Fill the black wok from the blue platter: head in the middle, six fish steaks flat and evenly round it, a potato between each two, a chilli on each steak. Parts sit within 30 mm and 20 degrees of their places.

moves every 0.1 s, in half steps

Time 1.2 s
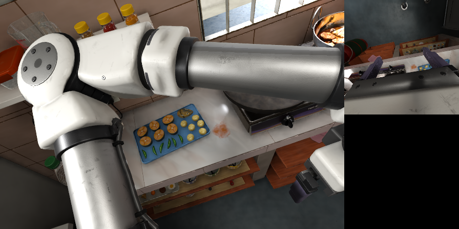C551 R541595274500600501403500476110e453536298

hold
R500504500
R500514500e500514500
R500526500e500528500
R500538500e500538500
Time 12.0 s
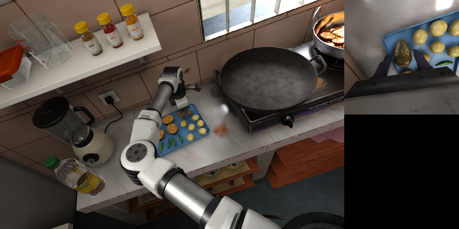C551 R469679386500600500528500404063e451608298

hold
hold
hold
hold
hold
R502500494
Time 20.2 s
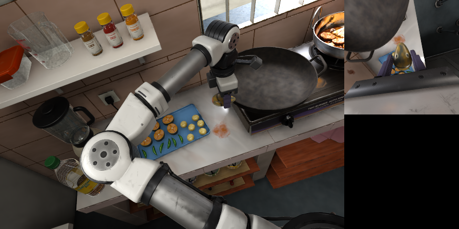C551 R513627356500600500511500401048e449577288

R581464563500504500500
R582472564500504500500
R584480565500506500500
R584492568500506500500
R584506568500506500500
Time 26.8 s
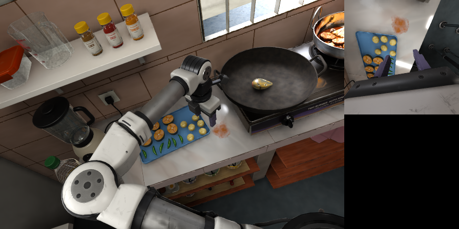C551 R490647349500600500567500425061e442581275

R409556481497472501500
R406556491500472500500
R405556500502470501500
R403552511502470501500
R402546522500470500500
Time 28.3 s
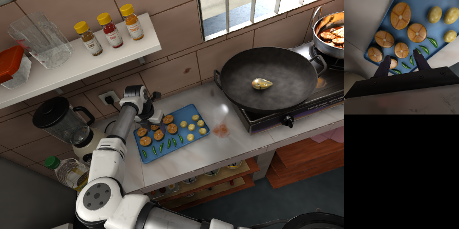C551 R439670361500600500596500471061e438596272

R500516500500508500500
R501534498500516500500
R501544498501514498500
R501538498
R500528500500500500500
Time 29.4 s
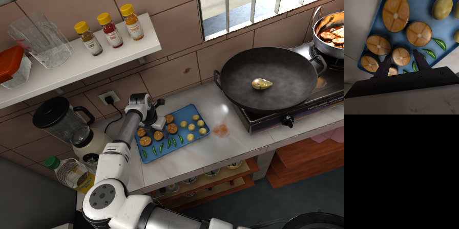C551 R439680361500600500593500463059e438601272

hold
hold
hold
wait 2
R500486500
R504470498
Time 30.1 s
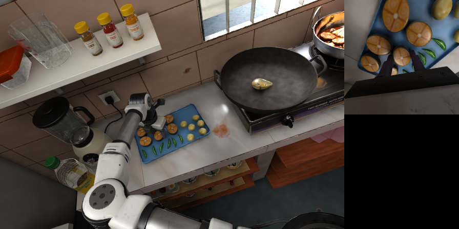C551 R439679361500600500593500463045e438601272

R526454484500504500500
R554448467500510500500
R577446458500514500500e493466464
R589448455500514500500e496468468
R593446457498514499500e498466474
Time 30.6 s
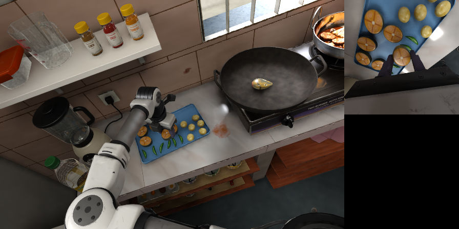C551 R454666353499600500589500455045e436592265

R594440463498516499500
R594436473498516499500
R593434481498516499500
R594432497499516497500
R594432509501516498500
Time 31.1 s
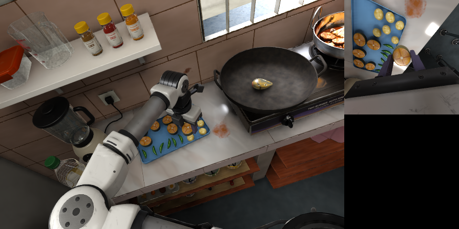C551 R479649346500600500582500443045e438582265

R593438523500516500500
R594444536498516499500
R594452550498516499500
R592462556500516500500
R594472560500516500500
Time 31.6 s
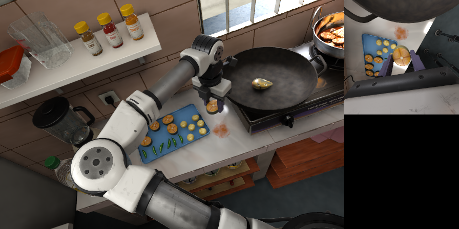C551 R504635356500600499573500431045e448575285

R595480563500516500500
R596490566500518500500
R596498566501518498500
R597506564501516498500
R596510561503516499500
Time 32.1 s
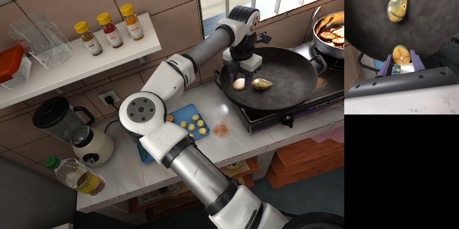C551 R530633373500600499561499421045e466575308

R597516560502516501500
R598520558500516500500
R598526555501516498500
R597530553503516499500
R590532545502514501500
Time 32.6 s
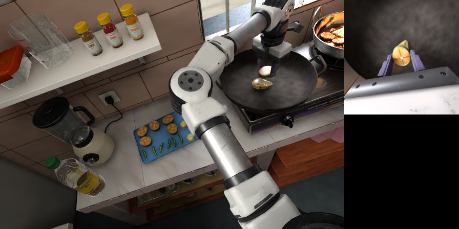C551 R556638388500600499549499413045e490581325

R580532538500512500500
R557528527501508498500
R536520518503506499500
R516512509
hold
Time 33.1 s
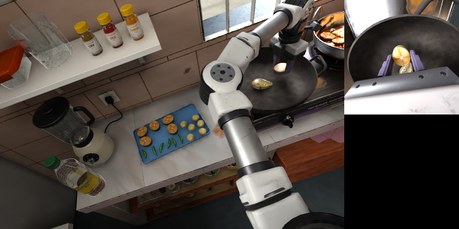C551 R570645394500600499542500409045e505586331

hold
hold
R500512500
R501526498
R501530498
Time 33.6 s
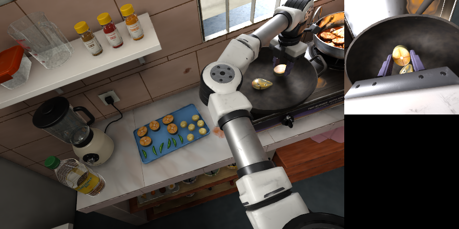C551 R570647394500600500542500409045e504587331

R500524500
R500516500
R500510500500500500512
R500506500
R500502500
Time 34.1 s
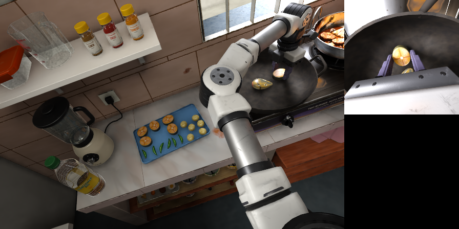C551 R570652394500600500542500409046e504589332

hold
hold
hold
hold
hold
R500486500
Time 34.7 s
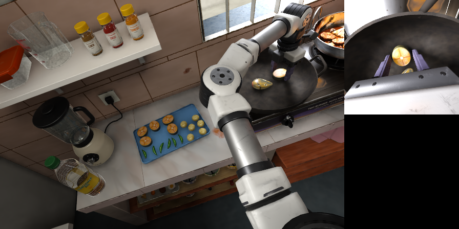C551 R570651394500600500542500409057e504589332

R498472499
R480452494500506500500
R460438484500512500505
R436436473500518500500
R423444464500520500500
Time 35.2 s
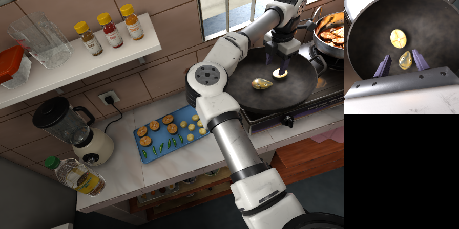C551 R560638390500600500533500406063e496582328

R411454456500522500500
R410462450498522499500
R409472445498524499500
R409482442498524499500
R409490442498522499500
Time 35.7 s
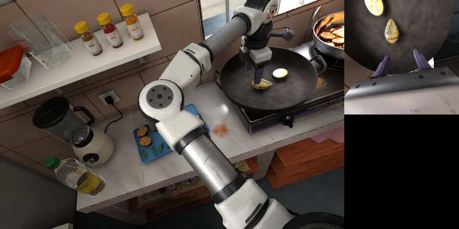C551 R536630376501600500513500401062e473577314

R410498440499522502500
R409510438499524502500
R411520439498524499500
R413528440498524499500
R415536444500524500500
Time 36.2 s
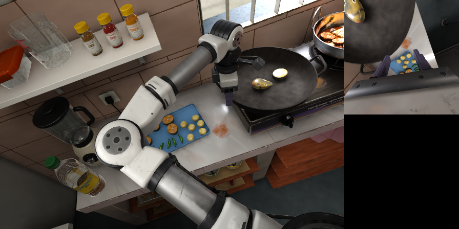C551 R512634360500600501491501400062e452580295

R416544449499524502500
R415552454497524501500
R418558460498524499500
R417562469500524500500
R416566481500524500500
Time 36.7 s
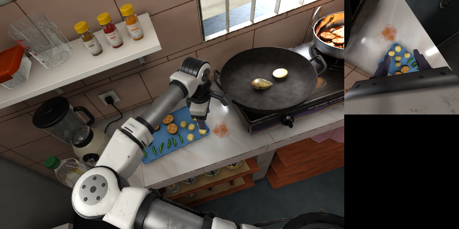C551 R490649350500600500469500405062e440589276

R415566493500524500500
R415564507500524500500
R415562521500526500500
R415554539500526500500
R417544550501524503500
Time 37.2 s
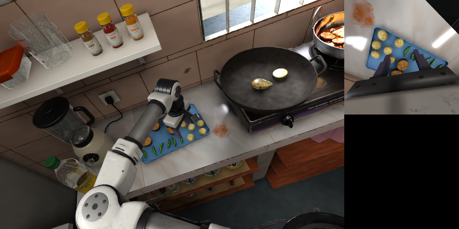C551 R467665355501600500448500415062e437599269

R425532555501522503500
R438524555502520501500
R458516544500516500500
R474510531500510500500
R489504516502504501500
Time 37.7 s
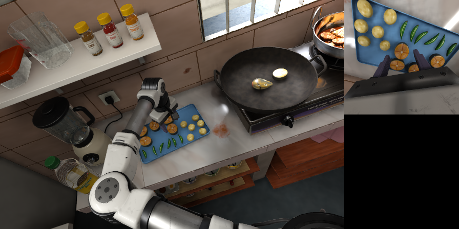C551 R455670366501600499436500423062e439603277

hold
R500500500
hold
R500502500
R501516503
R502534504500502500500
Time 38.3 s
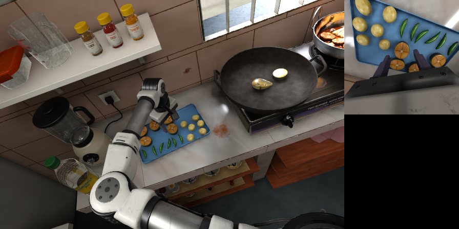C551 R454671367500600500436500423062e440604277

R502542501
R500538500
R500526500
R500516500
R500508500
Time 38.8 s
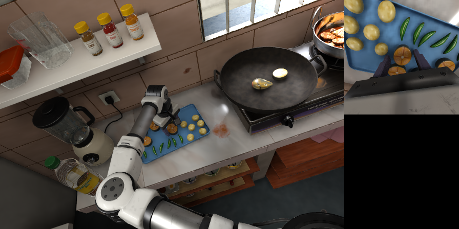C551 R455680367500600500436500423062e440608278

hold
hold
R500500500500500500482
hold
hold
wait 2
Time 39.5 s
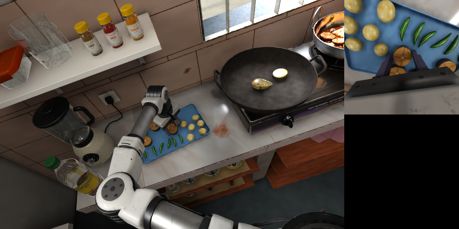C551 R455680367500600500436500423048e440608278

hold
hold
hold
R499484502
R502468497
R519452476500504500500e490480476
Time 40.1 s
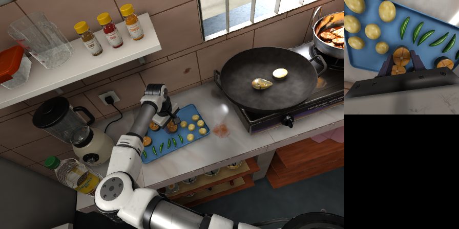C551 R455677367500600500436500423046e440606278

R537446453500508500500e484474463
R556440439500510500500
R569436436500512500500
R578438440498514499500
R581436449498514499500
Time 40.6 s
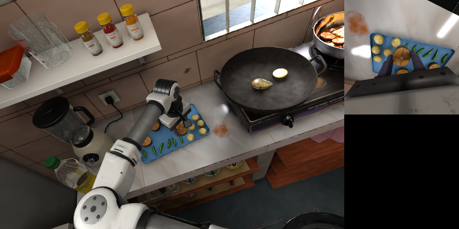C551 R470661352500600500429500430046e437598267

R585432464498512499500
R589428481498512499500
R592430500498514499500
R592432518500514500500
R590438535500514500500
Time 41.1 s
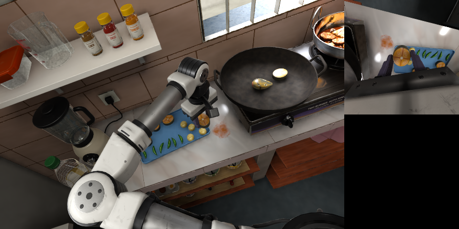C551 R493643349500600500421500439046e440588275

R588446549500514500500
R587454560498514499500
R586462569501512498500
R581470576501512498500
R579480579500514500500
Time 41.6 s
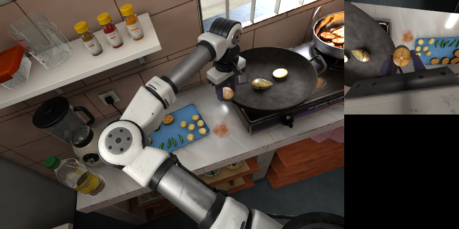C551 R516631365500600500414500449046e454582298

R579490583500514500500
R579498586502514501500
R576508587502512501500
R576516587503512499500
R573526584501512498500
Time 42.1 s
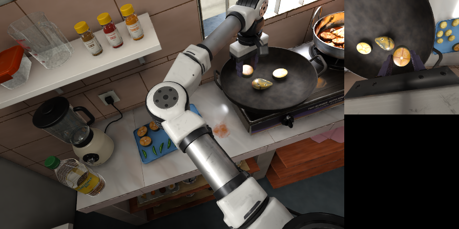C551 R537631387500600499408500460046e477583319

R570536582500512500500
R561546574502512501500
R552550562503510499500
R533544544503508499500
R517534529
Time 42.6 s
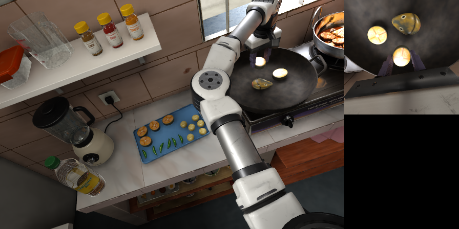C551 R553642404500600499405500469046e500590331

R504520512502502501500
hold
hold
hold
R502514501
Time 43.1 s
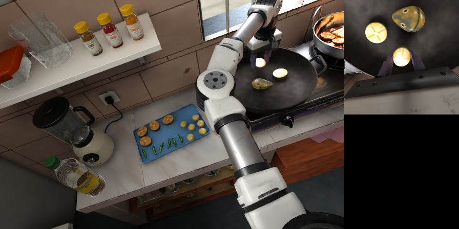C551 R553645405500600500405500470046e501591331

R502526501
R500530500
R498526499
R500518500
R500512500500500500512
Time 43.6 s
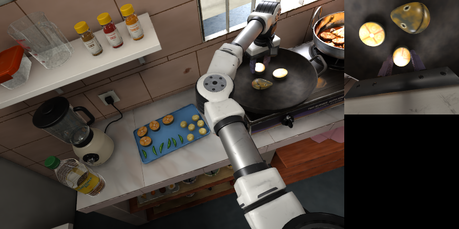C551 R553651406500600500405500470046e501594332

hold
hold
hold
hold
hold
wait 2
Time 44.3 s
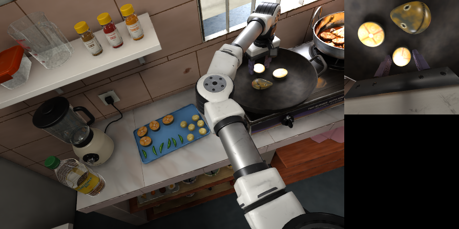C551 R553652405500600500405500470058e501595332

R502486501
R498470499500498500500
R481448485500490500500
R461436468500478500503
R444436451500470500500
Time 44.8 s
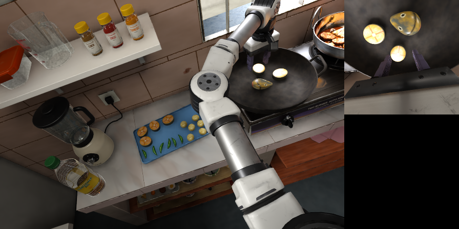C551 R550642402500600500407500463058e496589329

R431444438500466500500
R425458426500464500500
R424468421498462499500
R423478418498462499500
R421488417498462499500
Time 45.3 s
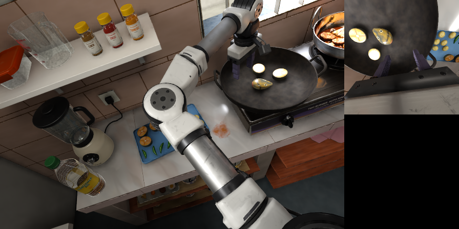C551 R530631384500600501424501435061e471581315

R423500415497464501500
R423510415497464501500
R423520418498464499500
R422528419498462499500
R423538425498462499500
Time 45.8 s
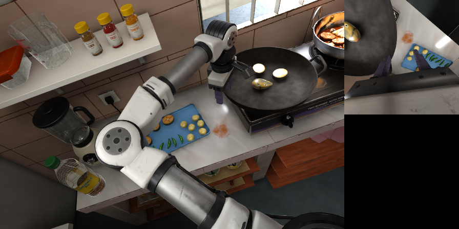C551 R510634362500600501450501413061e451580292

R423548432499464502500
R420556443499464502500
R418562453498464499500
R417568469498464499500
R414570487500464500500
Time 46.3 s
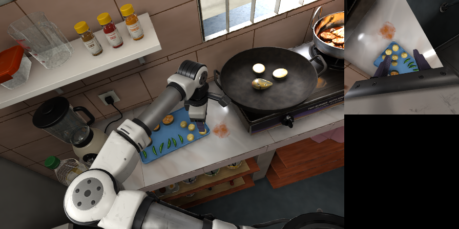C551 R488650348501600500482500402061e439586271

R413568510500464500500
R415564529500464500500e493540495
R417556550499462502500e500536517
R421546565499462502500e509532540
R426534580501464503500
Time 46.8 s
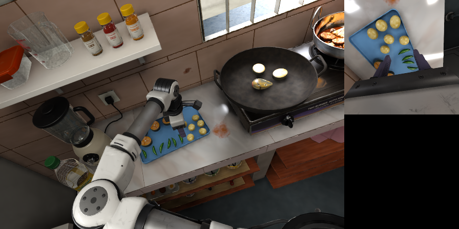C551 R466665357501600500516499401061e438596272

R431524586502464501500
R439514584502466501500
R449508577502470501500
R465506558502478501500
R477506540500486500500
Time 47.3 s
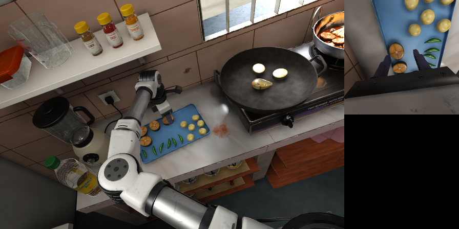C551 R451670377501600500544500410061e444601287

R490502522500492500500
hold
hold
hold
R500516500502506501500
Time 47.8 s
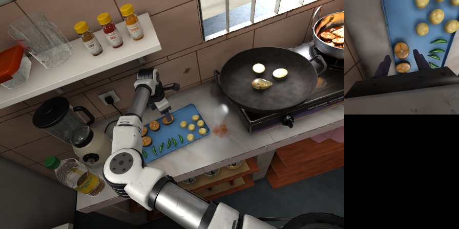C551 R449670380501600500546500411061e446601290

R500532500502512501500
R501538498
R503532499
R500518500
hold
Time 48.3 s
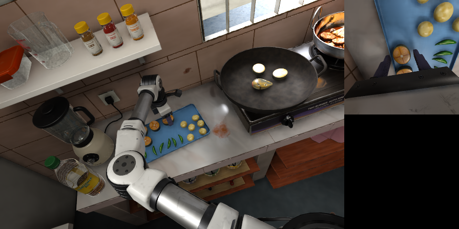C551 R449678380500600500542500409061e446605290

R500500500
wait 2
R500502500
R500504500
R500506500
R500506500
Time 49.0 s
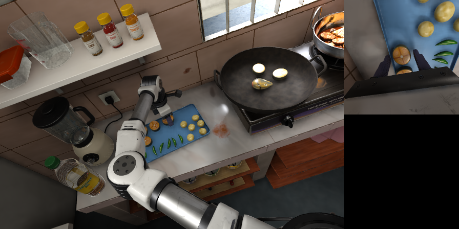C551 R449679380500600500542500409061e446605290

R500506500
hold
R500500500
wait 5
R502500501497502501500
R502498501497502501482
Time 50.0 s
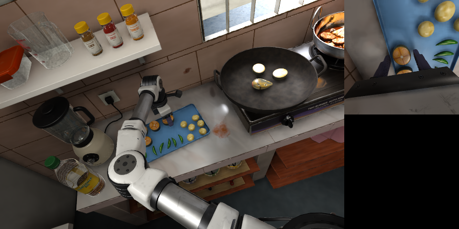C551 R450679380500600500541500409061e446605290

hold
hold
hold
hold
hold
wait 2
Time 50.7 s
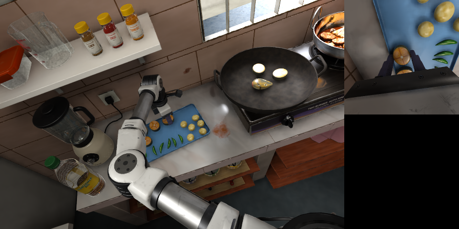C551 R450679380500600499541499409045e446605291

R500486500
R502474497
R522466479500506500500
R546468459500514500500
R567472442500520500500
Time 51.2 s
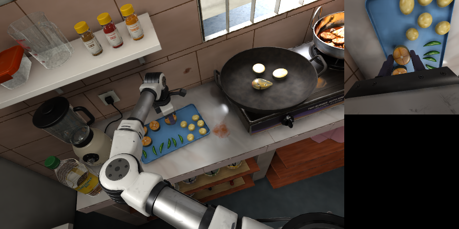C551 R456672374500600500535500406045e444601286

R578476432500522500500
R583474429500522500500
R585470433499522497500
R586460438499524497500
R585452444498524499500
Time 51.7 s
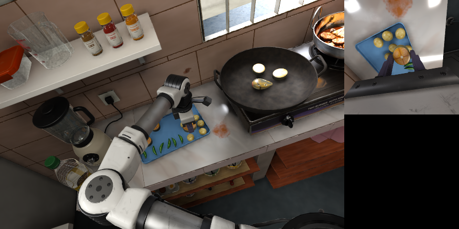C551 R478663356500600500515500401045e439594275

R584442456498524499500
R583434467498524499500
R581426485498526499500
R578422500500526500500
R574420519500524500500
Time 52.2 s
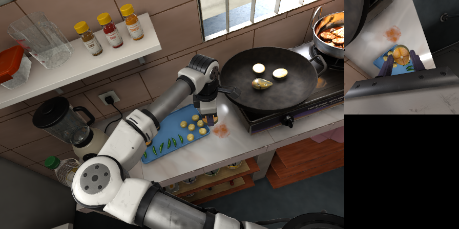C551 R499645351499600500492500400045e442584279

R570422536498524499500
R569430552498524499500
R566440563500524500500
R565452574500524500500
R565466581500524500500
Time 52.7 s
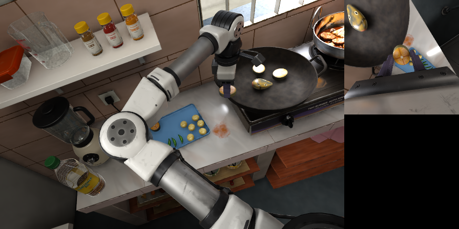C551 R517628367500600499470499404045e455577297

R564486588501524498500
R562502589501524498500
R558524589500524500500
R551544584502524501500
R538558572503522499500
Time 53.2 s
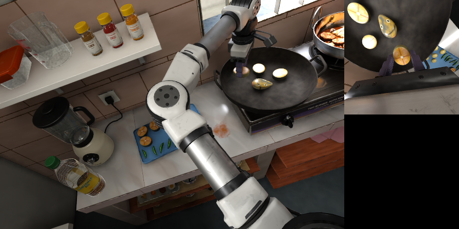C551 R533633389500600499450499413045e475581317

R525564556503518499500
R513554538502514501500
R504538522502510501500
R499520512
hold
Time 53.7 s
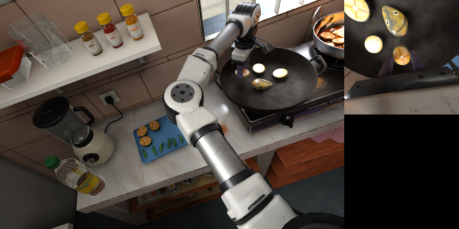C551 R535643397500600499442499418045e482588323

hold
hold
R498512499
R500526500
R500530500
R500526500
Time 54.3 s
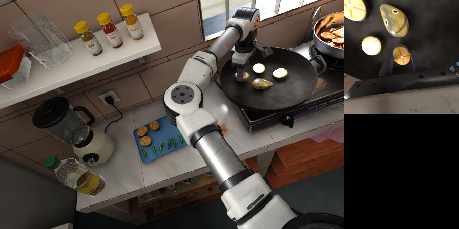C551 R535648397500600500442499418045e482590324

R500518500
R500510500500500500512
hold
hold
hold
